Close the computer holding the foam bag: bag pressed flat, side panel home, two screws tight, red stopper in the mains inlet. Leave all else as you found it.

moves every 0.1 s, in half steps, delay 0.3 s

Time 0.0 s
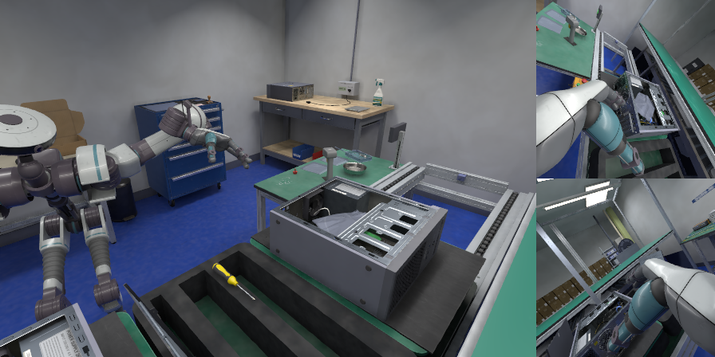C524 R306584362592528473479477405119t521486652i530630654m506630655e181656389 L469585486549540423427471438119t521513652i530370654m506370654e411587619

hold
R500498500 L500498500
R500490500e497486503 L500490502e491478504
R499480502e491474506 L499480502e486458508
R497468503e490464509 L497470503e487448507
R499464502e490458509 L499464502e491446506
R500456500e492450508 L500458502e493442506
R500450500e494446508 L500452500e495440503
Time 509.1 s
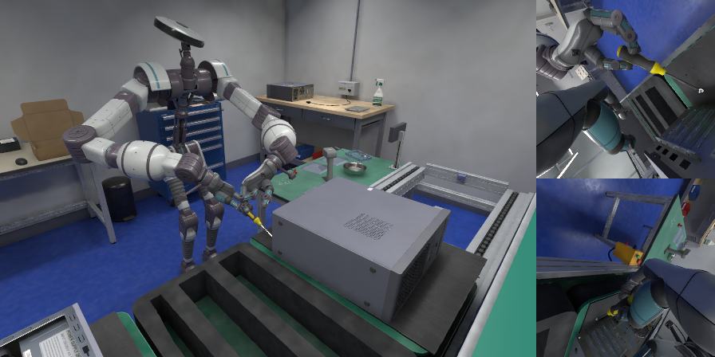C524 R479638493578538451527550582014t522540653i534574654m509576654e324584526 L492616463502527404593465492024t521473653i522411655m509446593e497583622

hold
R502500500
R503500497
hold
R503500497
hold
R503498497
hold
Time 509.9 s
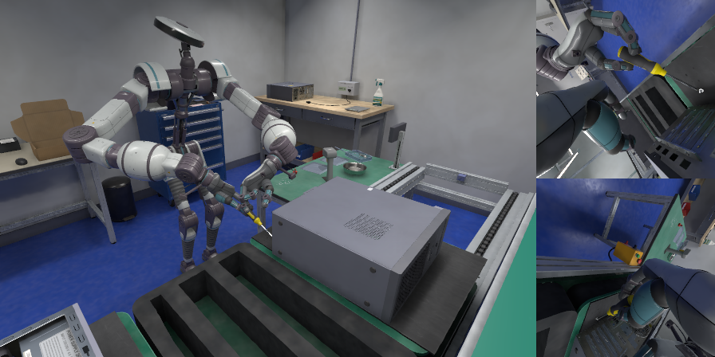C524 R479638493578538451527550582014t522540653i534574654m509576654e325585526 L492616463502527404593465492024t521473653i522411655m509446593e497583622

R504498499
R504500499
R503500497
R503500497t502519494m499490496
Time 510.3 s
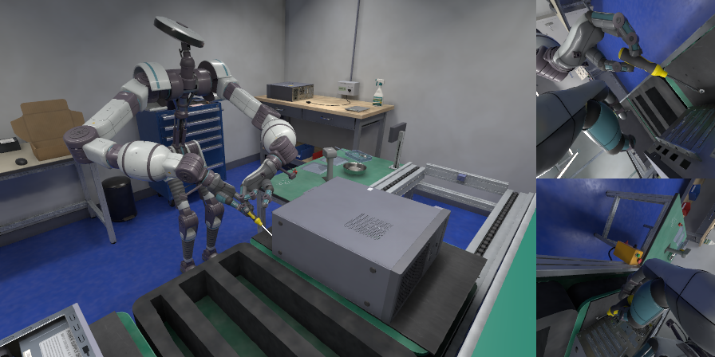C524 R480638492578538451527550582014t522540653i534574654m509576654e326585526 L492616463502527404593465492024t521473653i522411655m509446593e497583622

R504500499
R504500499
R503500497
hold
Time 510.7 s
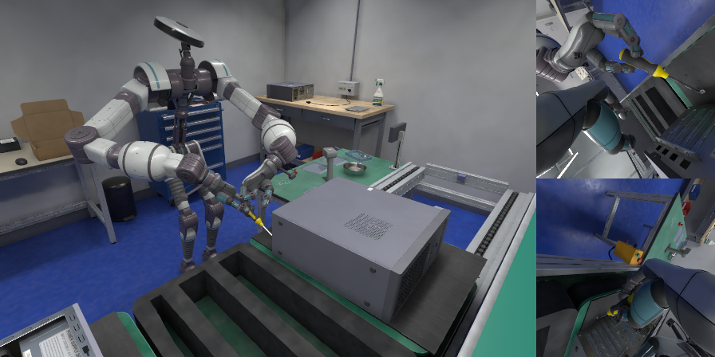C524 R480638492578538451527550582014t522540653i534574654m509576654e326585526 L492616463502527404593465492024t521473653i522411655m509446593e497583622

hold
hold
hold
hold
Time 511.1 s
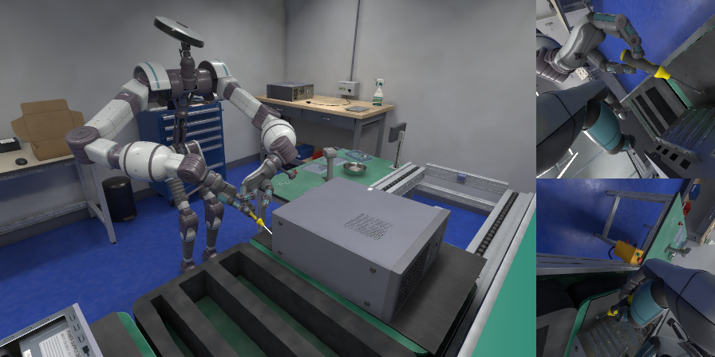C524 R481638491578538451527550582014t522540653i534574654m508575654e327585526 L492616463502527404593465492024t521473653i522411655m509446593e497583622

hold
hold
hold
hold
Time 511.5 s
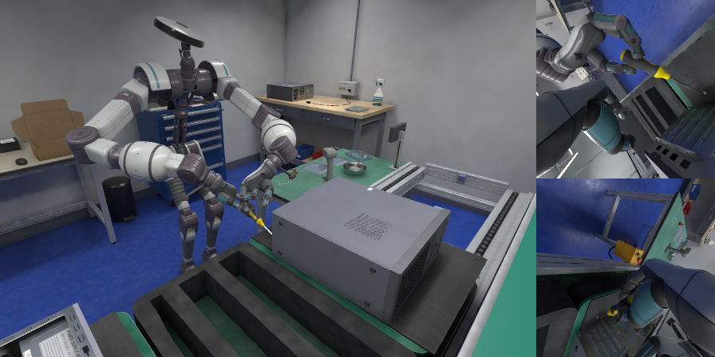C524 R481638491578538451527550582014t522540653i534574654m508575654e327585526 L492616463502527404593465492024t521473653i522411655m509446593e497583622

R498496500
R496494501
R494490500500496500500
R489492497500492500500
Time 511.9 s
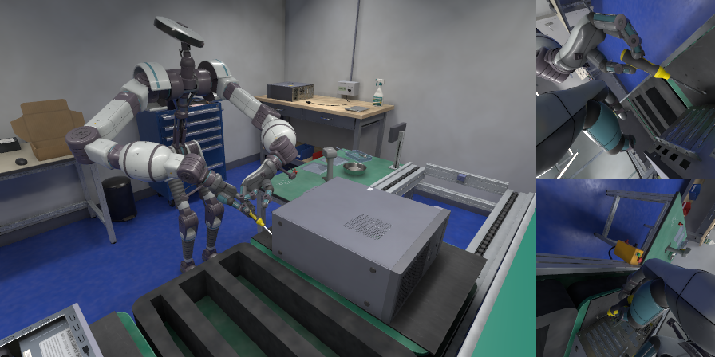C524 R481638491578538451527550582014t522540653i534574654m508575654e327585526 L492616463502527404593465492024t521473653i522411655m509446593e497583622

R483494490500488500500
R480498485500484500500e492498502
R478498479500480498500e496500501
R477500475500476498500
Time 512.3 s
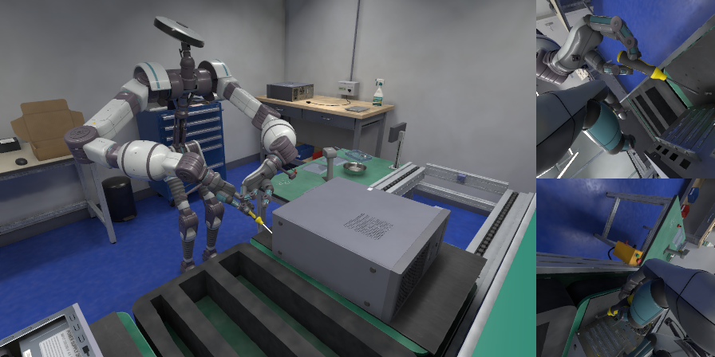C524 R479636491580538454524550583014t522540653i534574654m508575654e325585526 L492616463502527404593465492024t521473653i522411655m509446593e497583622

R479506474500476500500
R483504473498478499500
R489508480498482499500
R492512486500488498500
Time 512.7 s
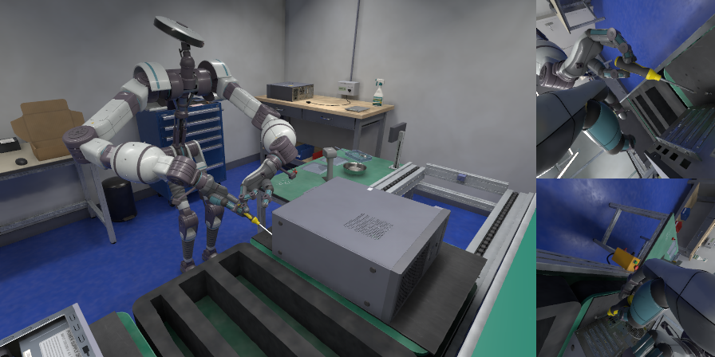C524 R475636487586537467512550586014t522540653i534574654m508575654e325586526 L492616463502527404593465492024t521473653i522411655m509446593e497583622

R498508490500494500500
R499506496
hold
R500502500
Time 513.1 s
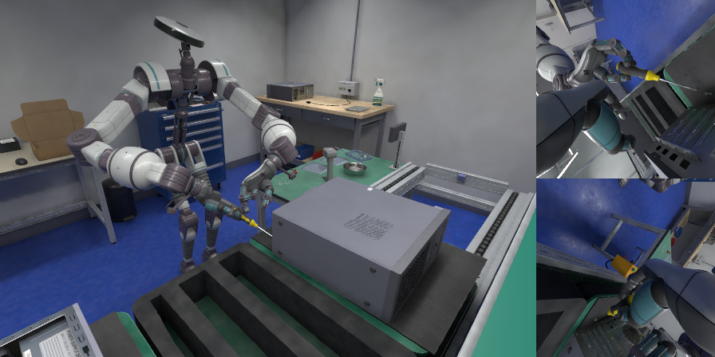C524 R472638483590536477502550586014t522540653i534574654m508575654e328588526 L492616463502527404593465492024t521473653i522411655m509446593e497583622

hold
hold
hold
hold
hold
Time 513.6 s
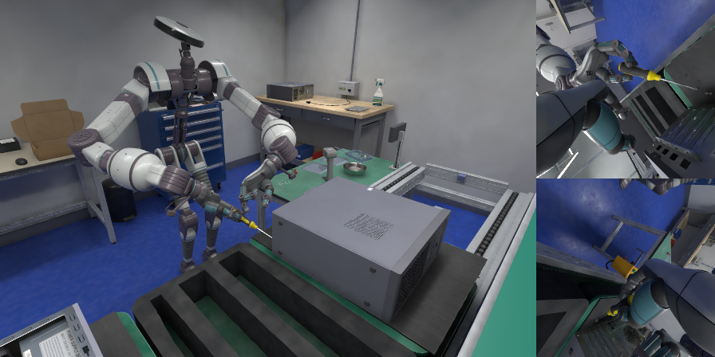C524 R473638483590537477502550586014t522540653i534574654m508575654e328588526 L492616463502527404593465492024t521473653i522411655m509446593e497583622

R497498497505500497500
R496498493511500495500
R495498489517500496500
R497498486521502495500
R496498485525502492500 L500500500
R494500483527500491500t501518494m500490495
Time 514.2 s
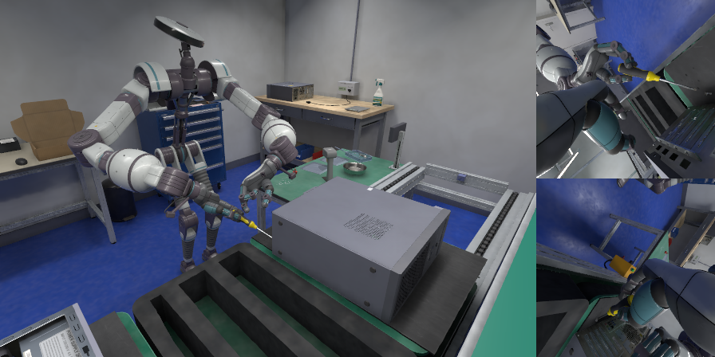C524 R472638482591536479503546589014t522540653i534574654m508575654e329590527 L492616463502527404593465492024t521473653i522411655m509446593e497583622

R495496481527500493500e529526507
R497496480529502493500e534532510
R499500482531502494500e540538512
R497504480531502494500e547538513
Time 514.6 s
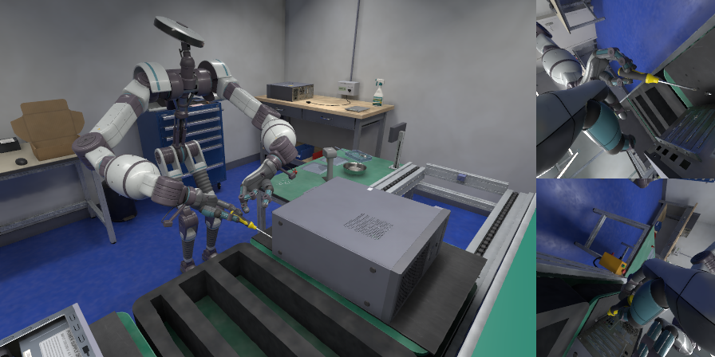C524 R471637479593535485505528596014t522540653i534574654m508575654e334594528 L492616463502527404593465492024t521473653i522411655m509446593e497583622

R499504480531502494500e551534512
R501502479531502494500e555528513
R501504481530502496500e558522510
R504504483528502497500e555512506
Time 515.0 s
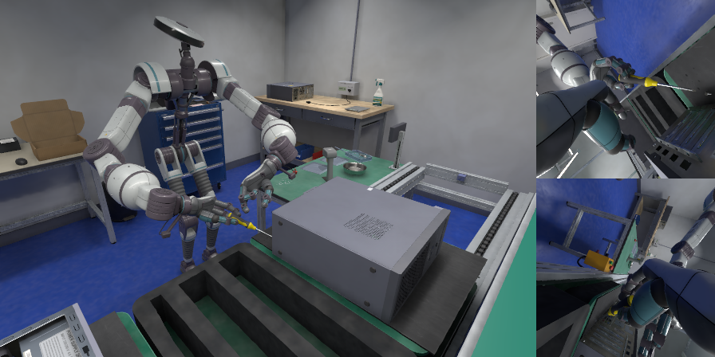C524 R470637475594533492507505600014t522540653i534573654m508575654e343601530 L492616463502527404593465492024t521473653i522411655m509446593e497583622

R504504484524502498500
R503504487522500498500
R503502487518500499500
R504502491515502500500
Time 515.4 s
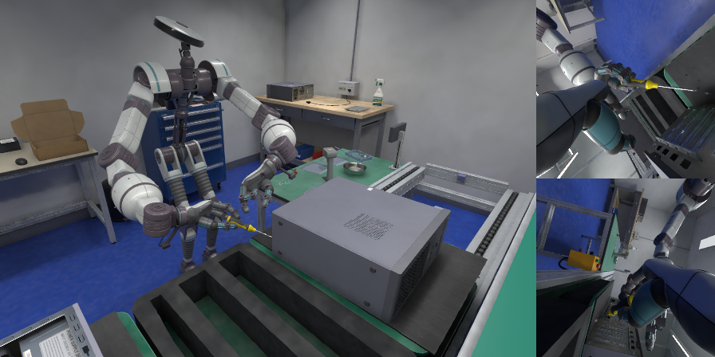C524 R470637471595532498507483598014t522540653i534573654m508575654e355604532 L492616463502527404593465492024t521473653i522411655m509446593e497583622

R503502495508502500500
hold
R500498498500500500500
hold
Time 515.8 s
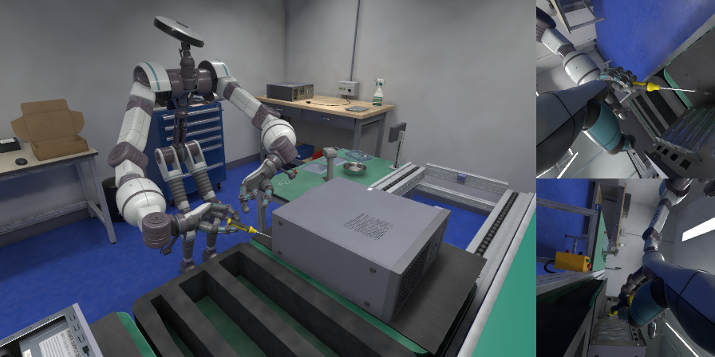C524 R471638469595531502508471595014t522540653i534573654m508575654e361603532 L492616463502527404593465492024t521473653i522411655m509446593e497583622

hold
hold
hold
R500498500t500519494m500492496
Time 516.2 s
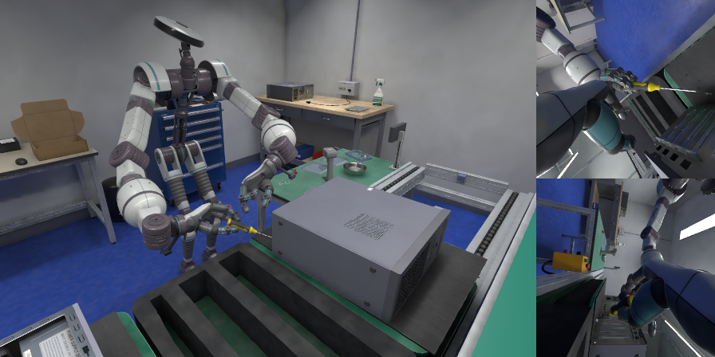C524 R471638469595531502508470595014t522540653i534573654m508575654e362603532 L492616463502527404593465492024t521473653i522411655m509446593e497583622

R502496501
R504496501
R506498500
hold
R504500499
hold
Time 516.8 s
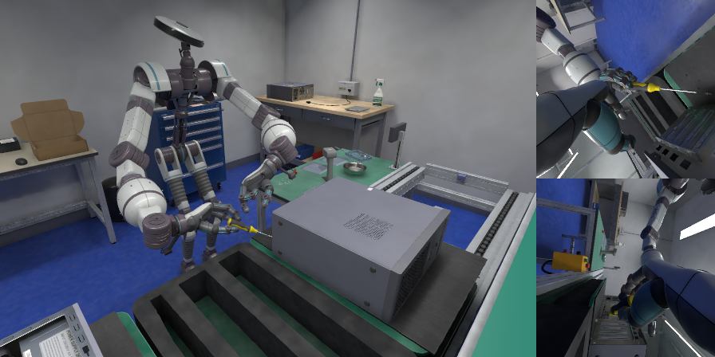C524 R472638469595531502508470595014t521540653i534573654m508575653e362602532 L492616463502527404593465492024t521473653i522411655m509446593e497583622

hold
hold
hold
hold
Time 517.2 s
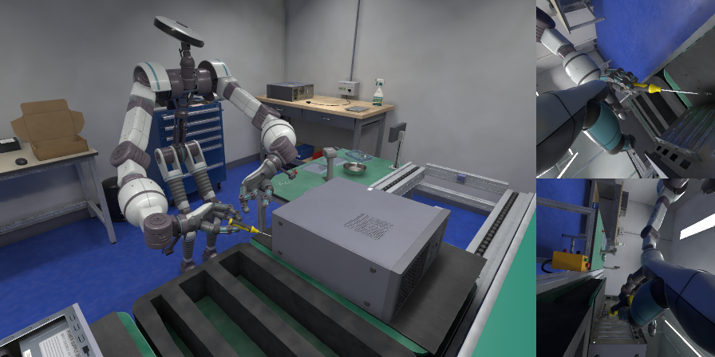C524 R472638469595531502508470595014t521540653i534573654m508575653e363602532 L492616463502527404593465492024t521473653i522411655m509446593e497583622

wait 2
R500502500
R500504500
R500504498
R501504498
R501504498
R500504500
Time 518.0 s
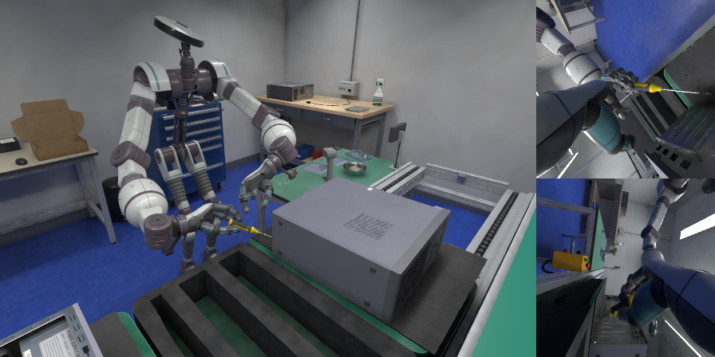C524 R472638469595531502508470595014t521540653i534573654m508575653e364602532 L492616463502527404593465492024t521473653i522411655m509446593e497583622

hold
hold
hold
hold
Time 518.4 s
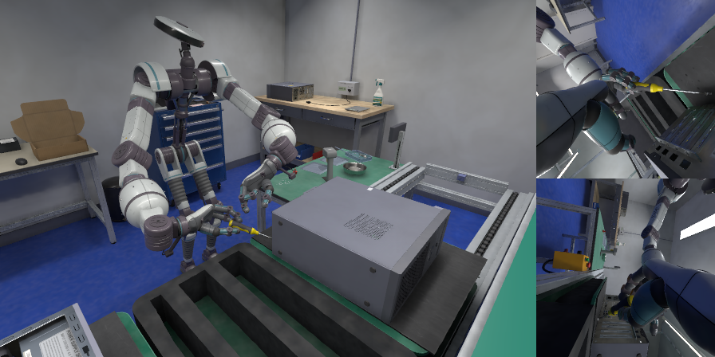C524 R472639469595531502508471595014t521540653i534573654m508575653e365602532 L492616463502527404593465492024t521473653i522411655m509446593e497583622

hold
hold
R500500500
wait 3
R502500500
R504502499
hold
R502500501
R502500500
hold
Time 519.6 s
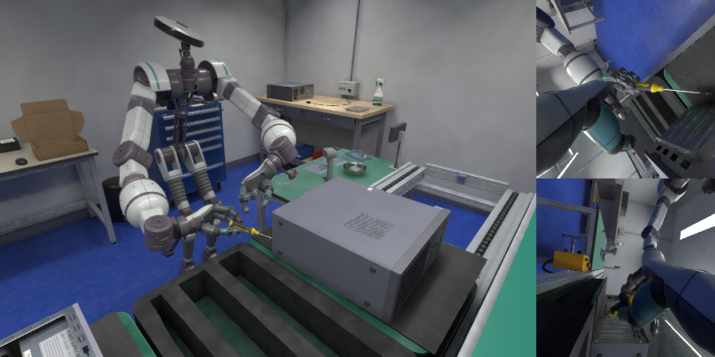C524 R473639469595531502508470595014t521540653i534573654m508575653e366602532 L492616463502527404593465492024t521473653i522411655m509446593e497583622

hold
R502500500
hold
Rt502519494i497489496m500491497
